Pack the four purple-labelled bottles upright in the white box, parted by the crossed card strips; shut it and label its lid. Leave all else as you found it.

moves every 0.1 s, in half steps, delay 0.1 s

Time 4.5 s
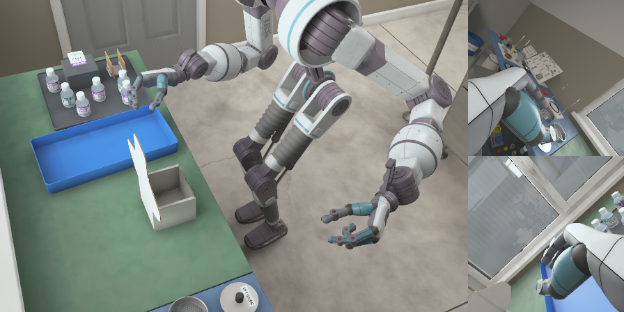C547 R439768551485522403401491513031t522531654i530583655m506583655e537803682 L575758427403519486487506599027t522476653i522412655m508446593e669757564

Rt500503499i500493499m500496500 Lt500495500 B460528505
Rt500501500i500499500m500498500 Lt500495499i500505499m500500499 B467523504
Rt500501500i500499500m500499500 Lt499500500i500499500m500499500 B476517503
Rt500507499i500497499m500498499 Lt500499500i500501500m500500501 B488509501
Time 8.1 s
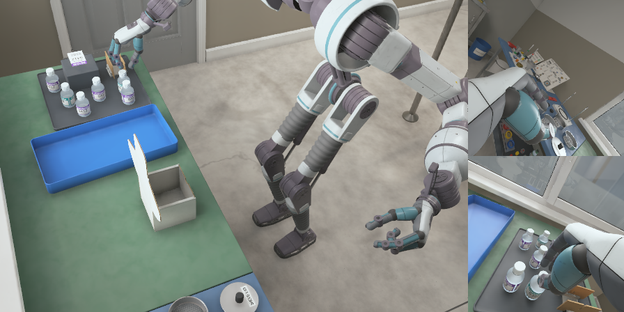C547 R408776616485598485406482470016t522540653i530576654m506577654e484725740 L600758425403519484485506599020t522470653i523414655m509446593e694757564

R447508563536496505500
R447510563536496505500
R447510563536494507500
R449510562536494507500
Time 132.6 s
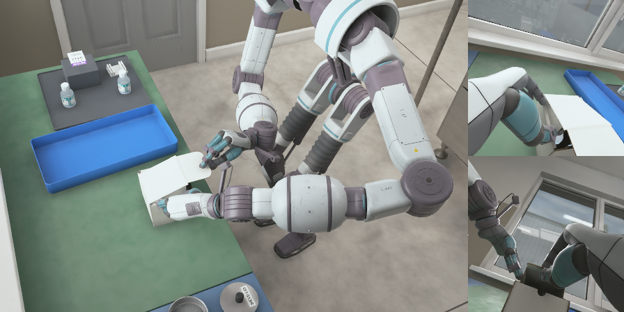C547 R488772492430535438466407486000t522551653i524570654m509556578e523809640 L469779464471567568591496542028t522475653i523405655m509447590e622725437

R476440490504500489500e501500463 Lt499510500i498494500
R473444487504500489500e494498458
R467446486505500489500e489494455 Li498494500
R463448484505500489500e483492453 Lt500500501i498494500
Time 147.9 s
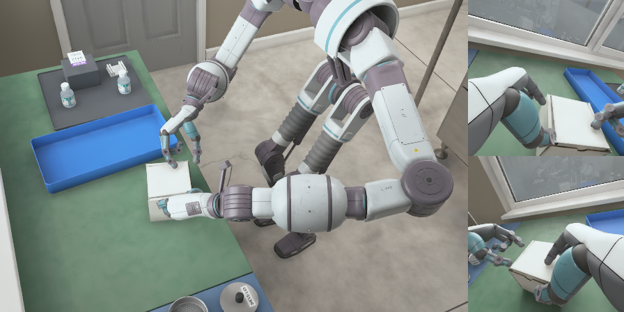C547 R471778499525571434407499464031t521518653i523585653m508554593e494801642 L469778464473567569591495541033t519478652i521402654m509446592e622725437

R502504501i495504500 L503492490t502504501
R502506501i494506500 L503492490t501506501
R501508503500502500500i494508500 L502496492
R501508503i494508500
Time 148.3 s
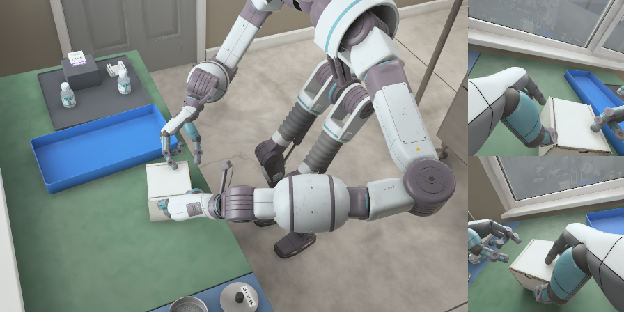C547 R471779499525571434406500465033t521518653i522589654m508554593e495801642 L470776462472567569591495541036t521481653i521402654m509446592e623723437

R504510501i494507500
R504508501i494506499
R502508501
R502510501501502498500i495504499
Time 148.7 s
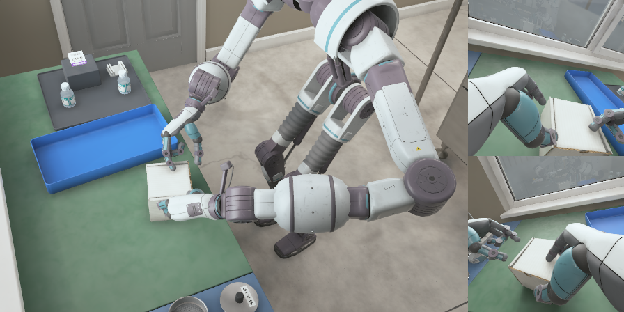C547 R472780500524570433406499465037t521518653i521597654m508554593e496802643 L470776462472567569591495541037t521482653i521402654m509446592e623723437

R501510503 L500502500
Ri495503500
hold
hold
hold
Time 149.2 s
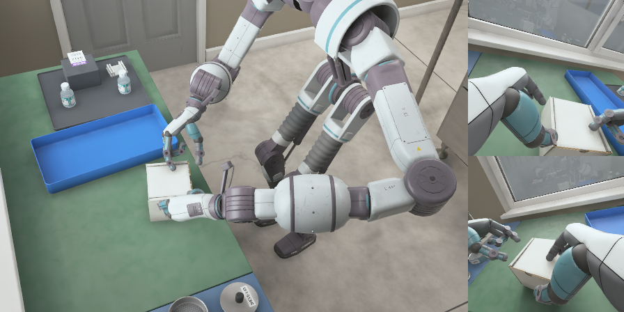C547 R473780500524570433406499466038t521518653i521598655m508554593e497802644 L470776462472567569591495541037t521482653i521402654m509446592e623723437

hold
hold
L498502499
Ri496502499
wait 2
R497506501
R497484503t500504500i499497500
R493462508503502497500t500507500i500493500e478490483
R473458532502506492500t500510500i501489500e475488501
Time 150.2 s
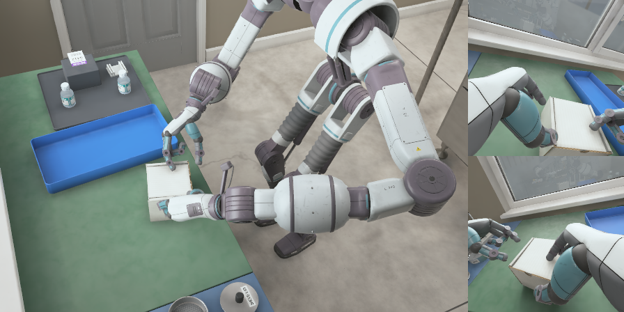C547 R472779500524570433406500466037t521519653i521598654m508554593e497802643 L470776462472567569591495541037t521482653i521402654m509446592e623723437

R450474560504512487500t500511500i501489500e481490528
R438486579503516482500t500509500i501489500e486492546
R434488584503516482500t500507500i500496500e487490550
R434492584503516482500t500502500i500496500e487490550
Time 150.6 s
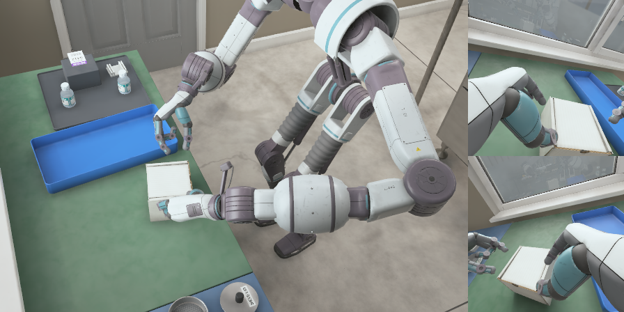C547 R463772511525569432404508474019t521531653i523585655m508554593e493800648 L470776462472567569591495541037t521482653i521402654m509446592e623723437

R432492584503516482500t500502500e485488548
R432490584505518483500t501501500i501497500m500500499e483486547
R432490584505518483500t500499500i500500501m500500501e484482545
R434490584503516482500t500501500i500499500m500500501e486484544
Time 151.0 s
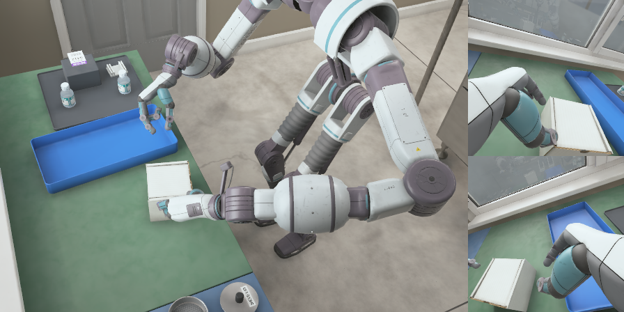C547 R449770530525568431403522486014t521534653i523581655m508554593e490797659 L470776462472567569591495541037t521482653i521402654m509446592e623723437

R434492584503516482500t500505499i500495499m500500499e484484543 L500502500
R432490584505516483500t500501500i500500499m500501500
R432490584505516483500i500502500
R432492584505518483500m500500501
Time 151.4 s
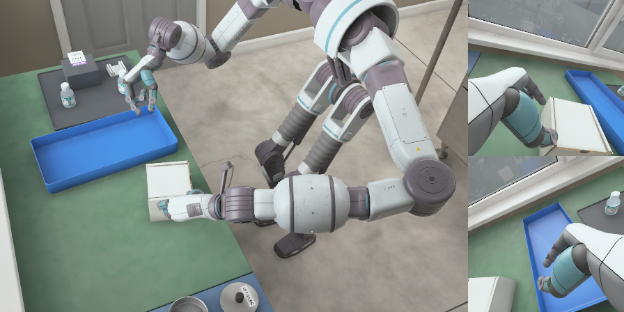C547 R434767549526566429406535499010t521536653i523579654m508554592e487794669 L470776462472567569591495541037t521482653i521402654m509446592e623723437

R434494584505518483500
R434494584503516484500
R432496584503516482500
R432498584505516483500
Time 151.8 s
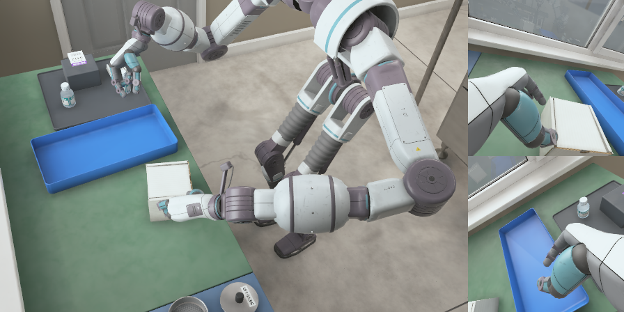C547 R420765567525564427412547511013t521535653i523581655m508555593e484790676 L470776462472567569591495541037t521482653i521402654m509446592e623723437

R433500582505516483500
R435502582505518483500
R434502584503518482500e478460552
R432502586503516482500e473446567
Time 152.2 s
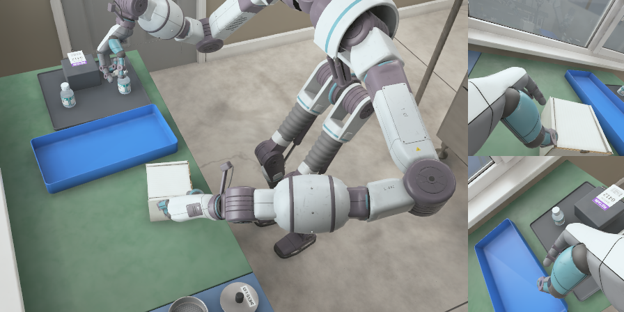C547 R405765585524563426422558523013t521535653i523581655m508555593e480785682 L470776462472567569591495541037t521482653i521402654m509446592e623723437

R432504586505516483500e473448559
R434506584505518485500e477442562
R434508584505518485500e479446554
R434506584503518482500e478454537
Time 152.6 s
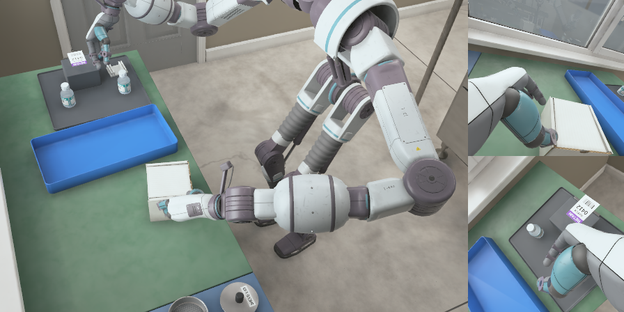C547 R390766604523561424434567534013t521535653i523581655m508555593e475773696 L470776462472567569591495541037t521482653i521402654m509446592e623723437

R435508582503516482500e476442545
R432506584505516483500e474440542
R432506586505518483500
R435508582503518482500e474462511
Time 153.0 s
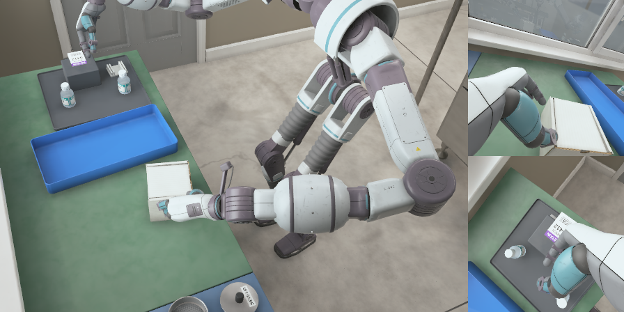C547 R376767623522560423448574543013t521535653i523581655m508555593e469761705 L470776462472567569591495541037t521482653i521402654m509446592e623723437

R435506582503516484500e471442525
R435506582505516485500e469438520
R435508582505518485500
R445522569504514487500
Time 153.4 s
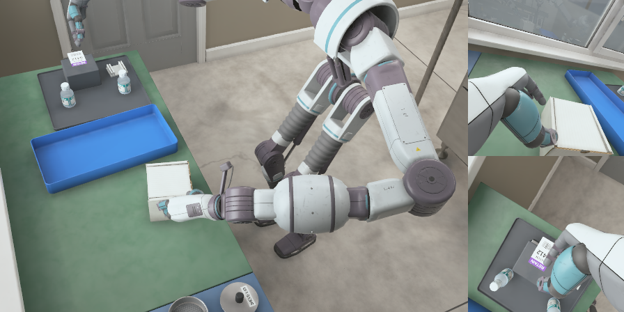C547 R361768641520559422465579550013t521535653i523581655m508555593e463750708 L470776462472567569591495541037t521482653i521402654m509446592e623723437

R457536552504508493500
R471546533503504497500
R484546518
R491536508
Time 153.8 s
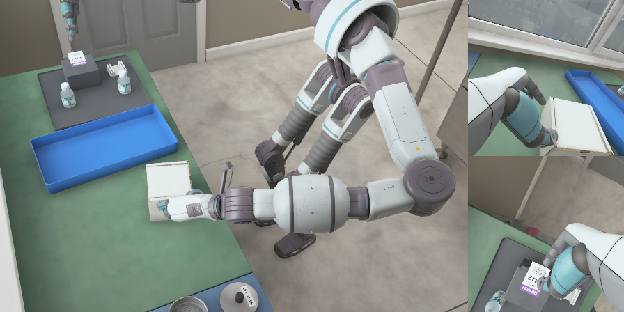C547 R351775654519558421475581553013t521535653i523581655m509555593e458746706 L470776462472567569591495541037t521482653i521402654m509446592e623723437

R496522505
R497510503
hold
hold
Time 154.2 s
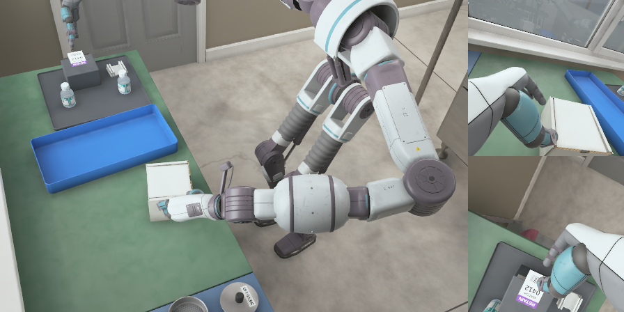C547 R350780655519559421474580554013t521535653i523581655m508555593e458747705 L470776462472567569591495541037t521482653i521402654m509446592e623723437

hold
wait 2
R502498501
hold
hold
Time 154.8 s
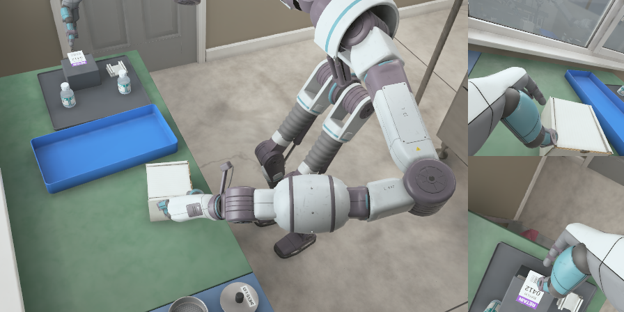C547 R350780655518559421474580554013t521535653i523581655m508555593e459747705 L470776462472567569591495541037t521482653i521402654m509446592e623723437

hold
R506516487
R512530474
R513530471
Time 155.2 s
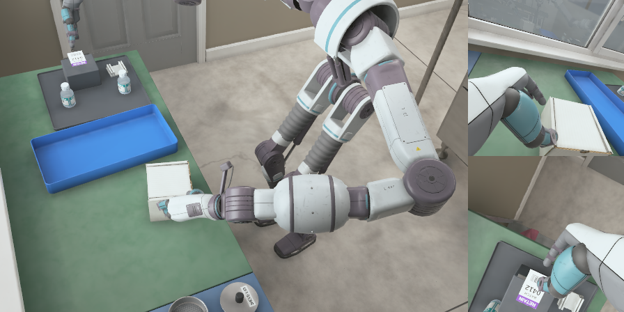C547 R351782654518559421474580554013t521535653i523581655m508555593e459748705 L470776462472567569591495541037t521482653i521402654m509446592e623723437

R511520472t500501500i500499500
R510510476t500505500i500496500
R510502480
R507496483t500504500i500496500
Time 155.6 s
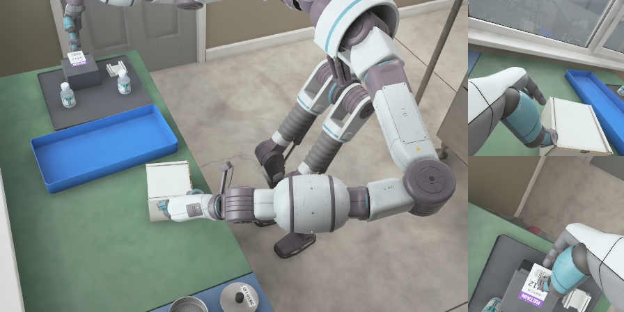C547 R353786648518559421474580554009t521537653i523579655m509554593e461752704 L470776462472567569591495541037t521482653i521402654m509446592e623723437

R507496485t500503500i500496500
Rt500503500i500496500
Rt500503500i501496500
R500500500t500504500i501496500
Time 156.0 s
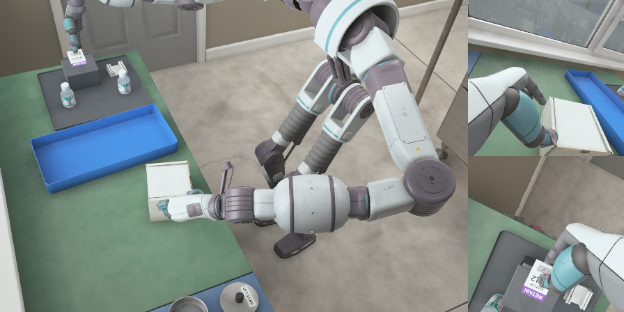C547 R355785646518559421474580554003t521542653i524574655m509554593e461753703 L470776462472567569591495541037t521482653i521402654m509446592e623723437

Rt500504500i501496500
Rt500504500i500496500
Rt500504500i500496500
Rt500504500i500496500
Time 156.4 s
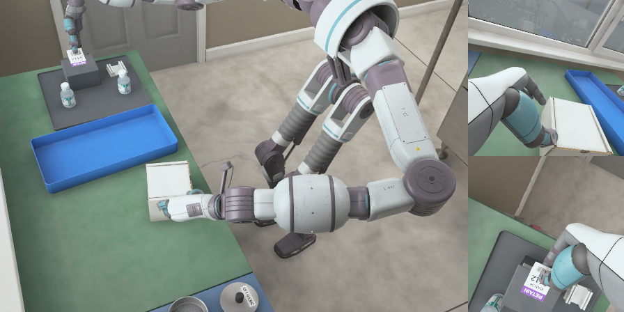C547 R355785646518559421474580554000t522546653i525570655m508554593e461753703 L470776462472567569591495541037t521482653i521402654m509446592e623723437

Rt500504500i501496500
Rt499500500i500498500
Rt500503498i501496498m500500498
R501500498t501508497i502491497m500499496
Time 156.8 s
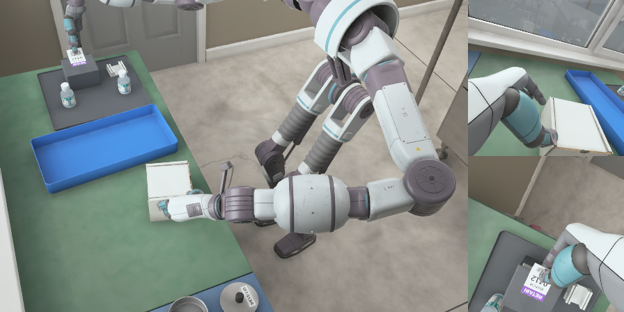C547 R355785646518559421474580554000t521548653i525567655m508554593e461753703 L470776462472567569591495541037t521482653i521402654m509446592e623723437

R501492496t501511496i502490496
R501482496m500500496
R504476495m500500496
R504474495m500500496
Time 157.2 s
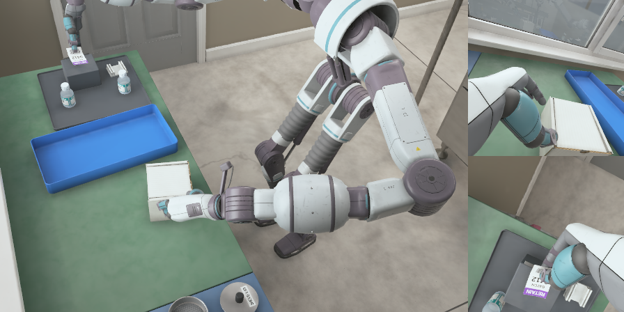C547 R355783645518559421474580554000t521550652i526565654m509554588e461752703 L470776462472567569591495541037t521482653i521402654m509446592e623723437

R504472493m500500496
R505468491m500500496
R505466491
R502462492t502509497m500500496
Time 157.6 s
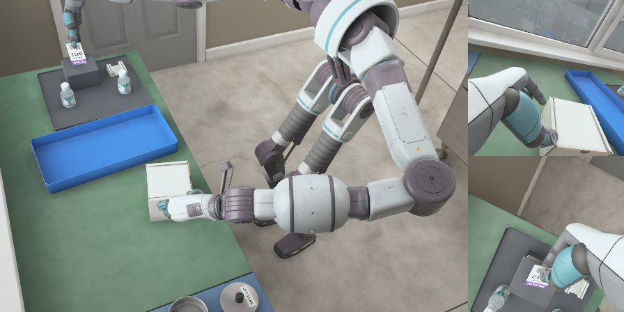C547 R356777643518559421474580554000t521550652i526565654m509554583e460751704 L470776462472567569591495541037t521482653i521402654m509446592e623723437

R501456496e490480505
R501448498500498500500e488466517
R508452488500496500500m500502499e489460522 L500500500
R519460472500492500500e493460523 L499500502500502500500
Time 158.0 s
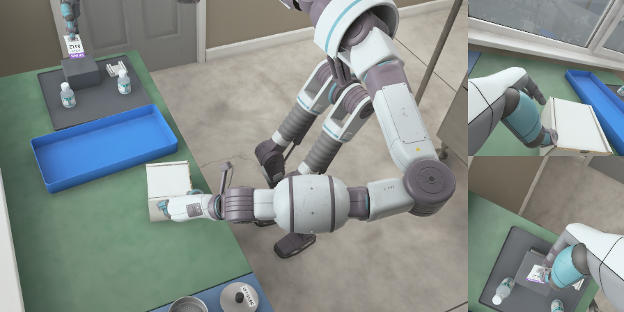C547 R356767642519559422474580554000t522550652i526565654m509554580e458746705 L470776462472567569591495541037t521482653i521402654m509446592e623723437

R536474446500486500500e495472515 L492500506500510500500
R549488423500482500500e495496496 L486504512500518500500
R555496410500480500500e494498492 L481504515500520500500
R554494408498478499500e490490493 L479502512500520500500
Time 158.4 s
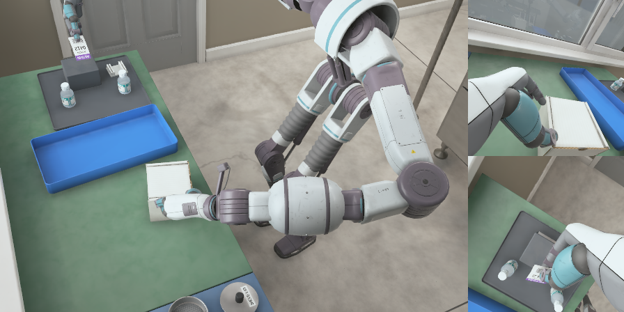C547 R365762629527560424468579551000t522550652i526565654m509556579e457741708 L468777464479567571594495533037t521482653i521402654m509446592e620726437

R554494412498478499500 L483504514500520500500
R556494413500478500500 L488506513500516500500
R557494411500478500500e483504474 L493508508500510500500
R557494409498478499500e480492477 L497510503
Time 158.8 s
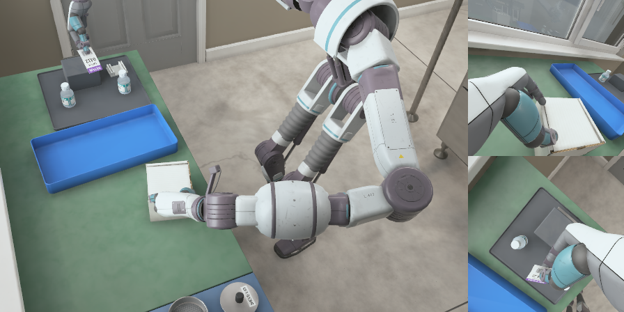C547 R378761609539560430460579546000t522550652i526565654m509556579e454741704 L465778467488567573598495520037t521482653i521402654m509446592e612732438

R557494411498480499500e478500468 L500512500
R555494410500480500500e478510457 L501514503
R555496410500478500500e474496461 Li499499500
R553494410500478500500e473494458
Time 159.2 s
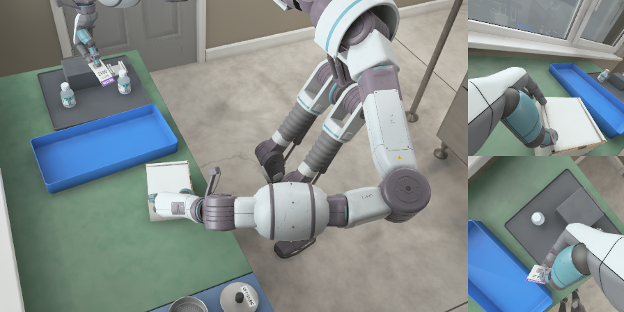C547 R391760590549560437453579539000t522550652i526565654m509556579e449742697 L465779467488567573598496520037t521482653i523403654m509446592e611733438

R553496410500480500500e476502449 Li498498501
R555498410500480500500e474494450
R555496410500478500500e472492447 L501512503i497497501
R555500410500478500500e476506436 Li497497500
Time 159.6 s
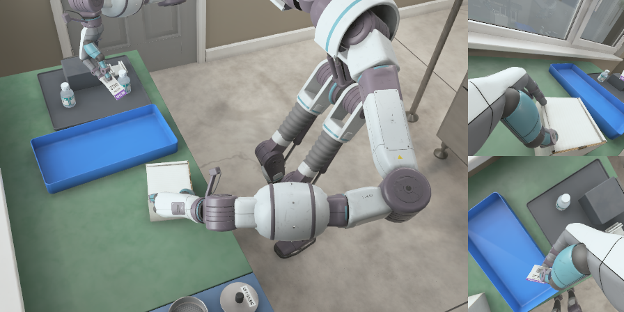C547 R403759571558560446447579531000t522550652i526565654m509556579e443740686 L465778467488567573598497520037t521482653i523404655m509446592e611733438

R556502408498480499500e480512431 Li497496500
R554504408498480499500e475492438 Li497496499
R554506408500480500500t503509497e475488433
R553504410500480500500
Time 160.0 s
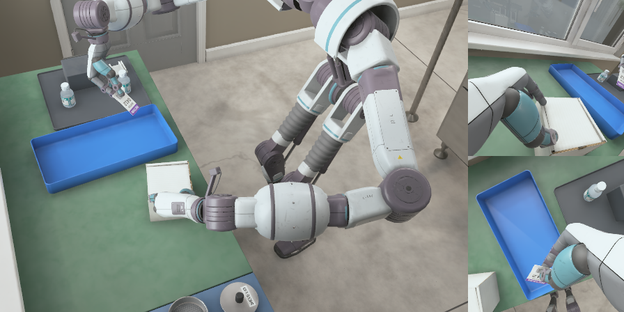C547 R416760551566560455443579522000t522550652i526565654m509556579e438740672 L465778467487567573598497520037t521482653i522403655m509446592e611733438

R556508408500480500500 Li497496500
R556508408499480502500 Li497496500
R556508408499480502500e491502414
R556508408500480500500e484478422 Li496495500
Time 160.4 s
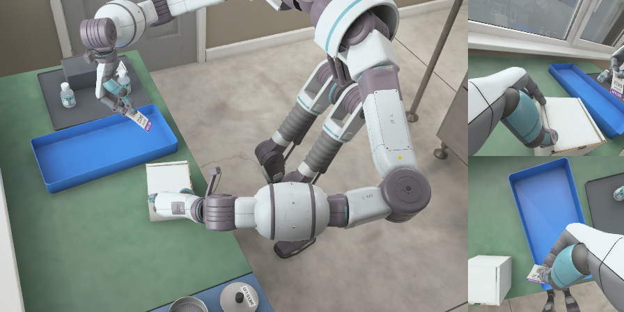C547 R429761532572561466440579513000t522550652i526565654m509556579e435742654 L465778467488567573598497520037t521482653i522403654m509446592e611733438

R556508408500480500500e487476419
R553508410499480502500e498488411
R556510408500480500500e506498406 Li497495500
R556506408500480500500
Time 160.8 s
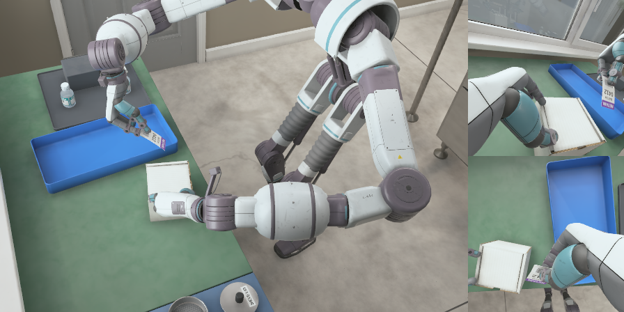C547 R441763513577561478438579503000t522550652i526565654m509556579e433738635 L465778467488567573598497519037t521482653i521403654m509446592e611733438

R557508409499480502500
R555508410499480502500 Li497494501
R550508419500482500500
R540506431500486500500
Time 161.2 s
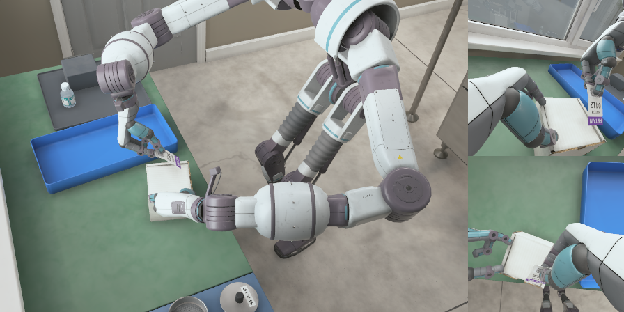C547 R454764494579561491439579494000t522550652i526565654m509556579e436738613 L465778467487567573598497519037t521482653i521403655m509446592e611733438

R527506452499490502500e508484454
R516504469e499478477 Li497493499
R504502487498498499500e496486492
R499500496498500499500
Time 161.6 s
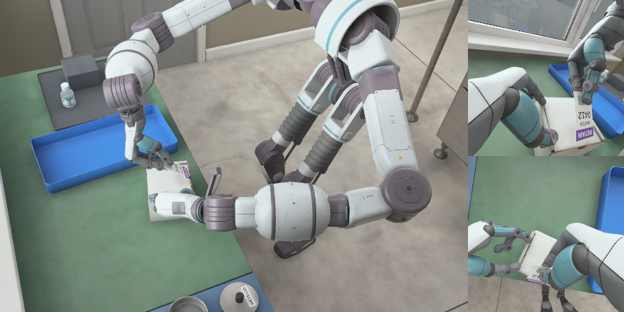C547 R460765485579561496439578490000t522550652i526565654m509556579e438734602 L465778467487567573598497519037t521482653i521402655m509446592e611733438

hold
hold
Li497493500
R498504499
R496504499
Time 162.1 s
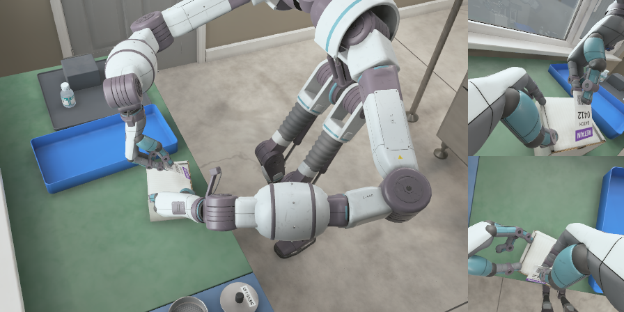C547 R460765484579561496439578489000t522550652i526565654m509556579e438734602 L465778467487567573598497519037t521482653i521402654m509446592e611733438

Li497493500
R497502497t504509498
hold
hold
R498514499514508502500e492470491
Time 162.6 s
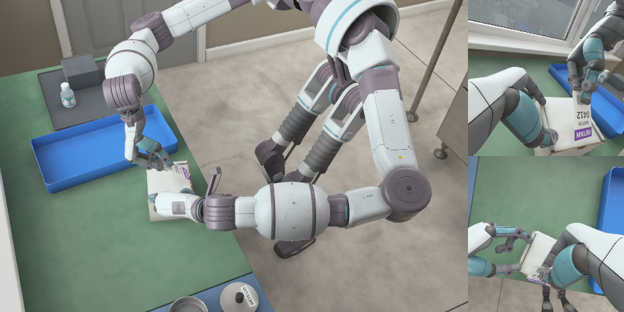C547 R459765484579561496439578489000t522550653i526566654m509556579e438734602 L465778467488567573598497519037t521482653i521402654m509446592e611733438

R498526499525518506500e485440481 L500512500i497492500
R497528497526520510500e488438477
R496528499522516515500e496460478 L500510500
R498522499511510524500e497476489
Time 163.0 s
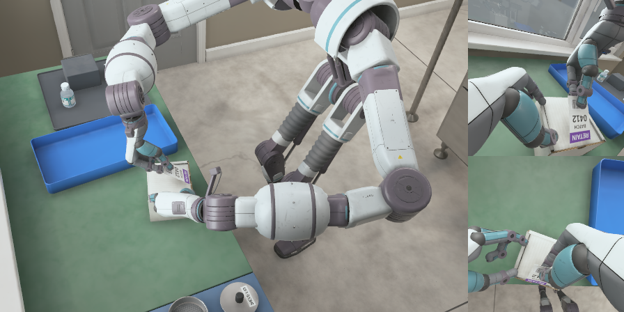C547 R459769484576565497436576506000t522550653i525566655m509556579e436725598 L465778467488567573598497519038t521482653i521402655m509446592e611733438

R500520500498504533500t503507498i501492498
R502514501493500537500t501502499i500497499
R502514501495500538500t500499500i500500499
R503514499495500538500i500501500
